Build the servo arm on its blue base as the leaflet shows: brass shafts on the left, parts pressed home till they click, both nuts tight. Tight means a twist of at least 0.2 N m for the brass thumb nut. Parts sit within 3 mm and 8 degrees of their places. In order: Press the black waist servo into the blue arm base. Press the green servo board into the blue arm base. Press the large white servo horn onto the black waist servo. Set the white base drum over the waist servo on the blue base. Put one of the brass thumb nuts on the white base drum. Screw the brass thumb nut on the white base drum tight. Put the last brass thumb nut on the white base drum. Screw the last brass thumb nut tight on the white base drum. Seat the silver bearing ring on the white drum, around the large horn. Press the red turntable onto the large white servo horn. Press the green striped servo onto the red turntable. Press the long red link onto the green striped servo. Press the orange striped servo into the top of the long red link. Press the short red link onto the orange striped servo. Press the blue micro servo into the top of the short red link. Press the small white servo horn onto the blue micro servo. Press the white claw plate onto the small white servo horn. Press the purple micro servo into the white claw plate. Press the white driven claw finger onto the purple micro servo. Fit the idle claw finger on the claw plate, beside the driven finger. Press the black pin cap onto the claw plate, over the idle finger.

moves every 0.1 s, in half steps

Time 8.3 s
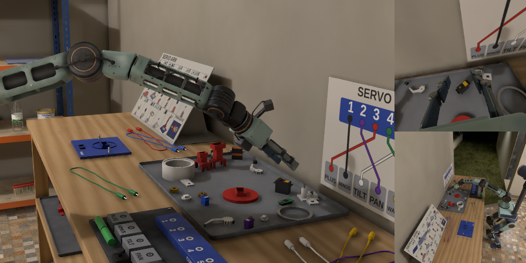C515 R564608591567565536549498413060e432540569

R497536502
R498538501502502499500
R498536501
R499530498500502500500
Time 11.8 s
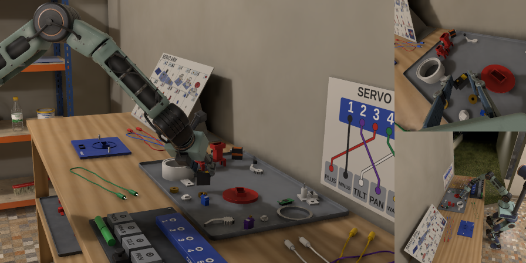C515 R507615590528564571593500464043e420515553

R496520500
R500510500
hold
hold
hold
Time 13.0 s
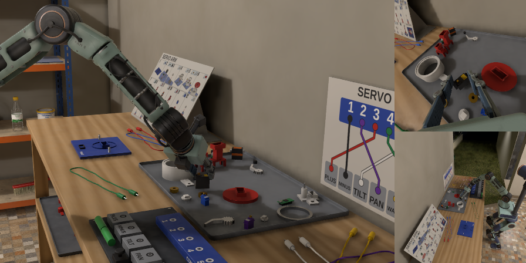C515 R507617590528564571593500464043e421516553

R500502500
R498504501
R498508501
R500510500
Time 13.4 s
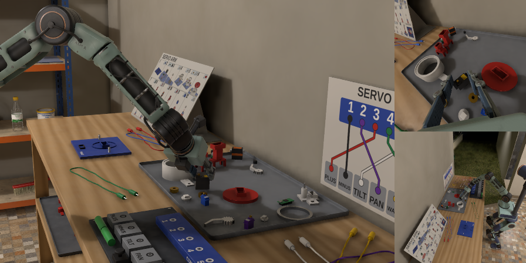C515 R506618590528564571593500464043e421517553

R502508499
R500506500
R500506500
R500506500
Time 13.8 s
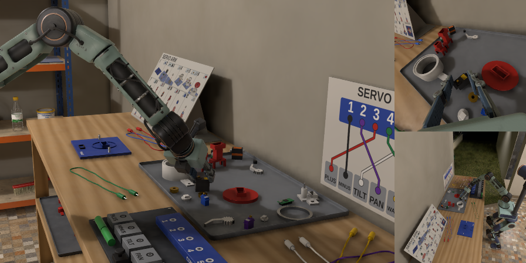C515 R507619590528564571593500464043e422517552

R500504500
hold
R500500500
hold
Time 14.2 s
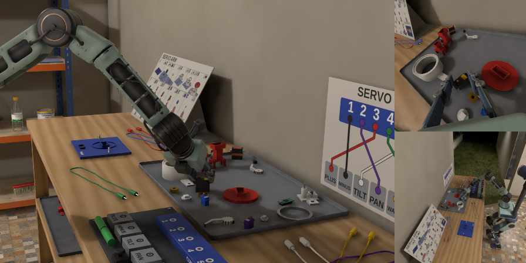C515 R507619590528564571593500464043e422518552

hold
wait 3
R500500500500500500513
hold
hold
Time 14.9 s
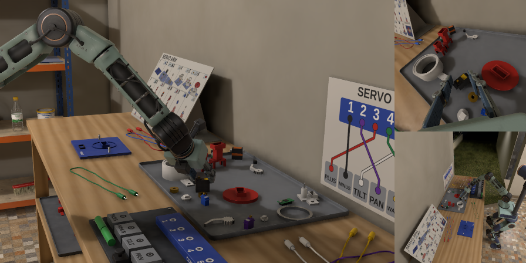C515 R507619590528564571593500464051e422518552

hold
hold
R500484500498498501500
R500466500498496501500
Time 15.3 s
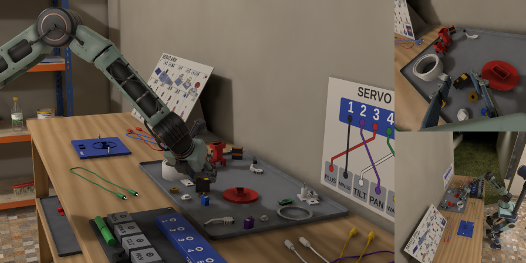C515 R507618590527565571593500464056e421517553

R498468501490484504500
R497486499482470505500
R498496501473460506500
R499498498468456506495
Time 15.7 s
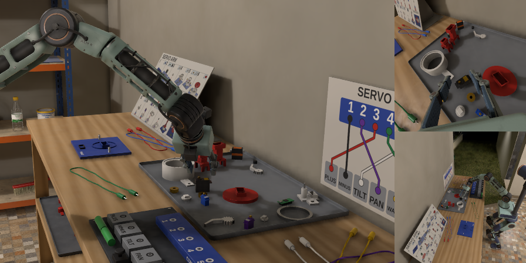C515 R506614590512574566598499483056e423519557

R498496501467452504500
R498496501467452500490
R500496500467452497500
R500496500468450494496
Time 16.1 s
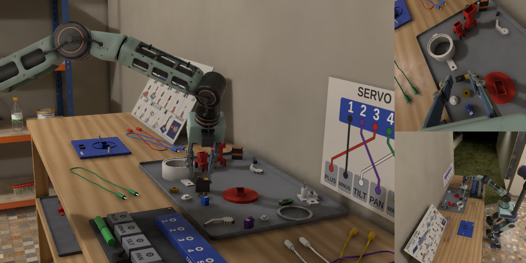C515 R506613590491588546598500518046e428528564

R500498500470450491500
R500496500473450487496
R500496500473450484500
R501498502473448484500
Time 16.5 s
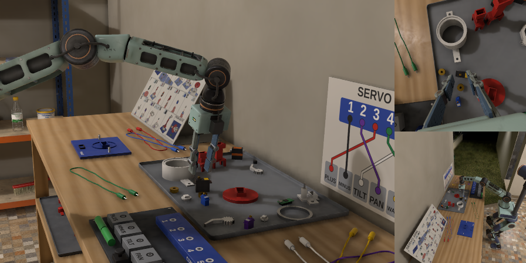C515 R506612590487597521584499554038e428531572

R503496501478446483500
R503494501481446481500
R502494499485442481500
R501494502490438485500
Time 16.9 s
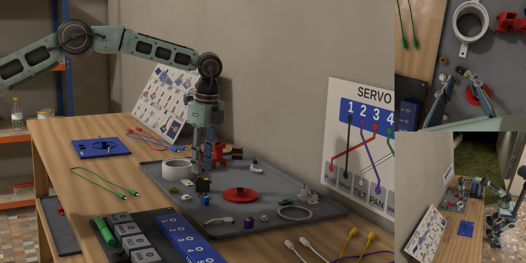C515 R506611590497600503555500584038e423526580

R502496503495436492500
R503496505498434497500
R502496506500438500500
R503496505501446502500
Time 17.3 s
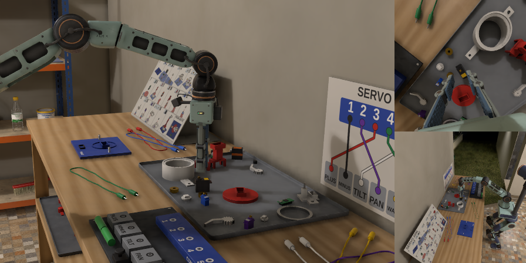C515 R507610591500600499510501600038e421523579

R503500505501456502500
R501504502500468500500
R499508503500482500500
R498512501
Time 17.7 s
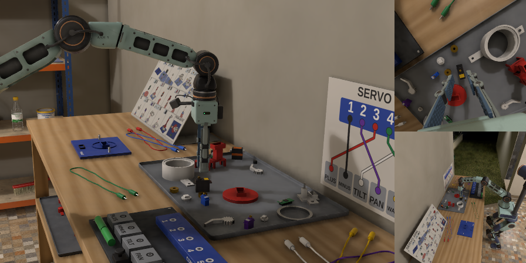C515 R507611591500600500485500599038e422524578

R500512500
hold
hold
R500510500
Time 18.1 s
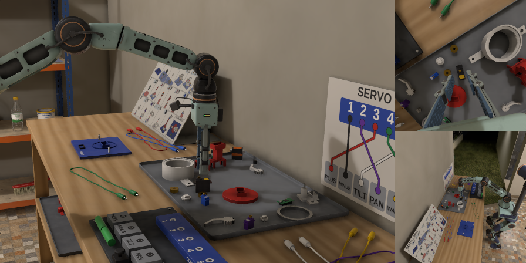C515 R507612591500600500485500599038e422524578

R501522502
R499532503502502499500
R499534503
R501530502500502500500
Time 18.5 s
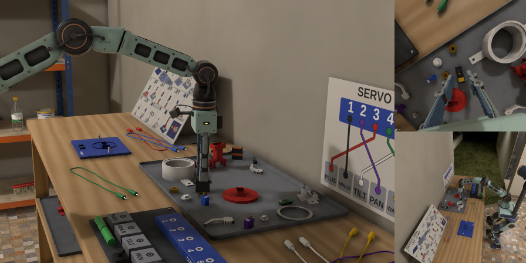C515 R507618592500600500485500599038e423526579

R501526502
R500520500
R499514498
hold
